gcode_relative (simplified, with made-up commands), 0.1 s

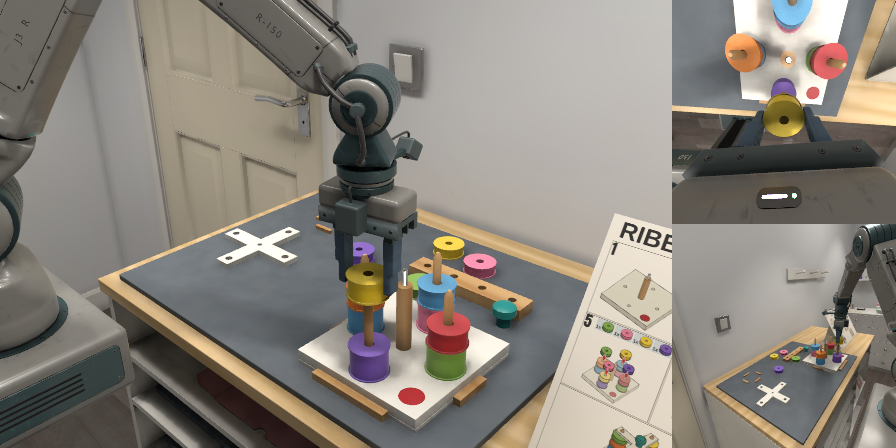R 391 -345 177, 0 -1 -100, 17 -98 1, 54. Base. Camera -144 -839 597, 63 65 -43, 71 -71 -3

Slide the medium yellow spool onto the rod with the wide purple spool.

G91 G1 X0.2 Y-0.1 Z-12.1 A0.0 B0.0 C0.0 S44.6
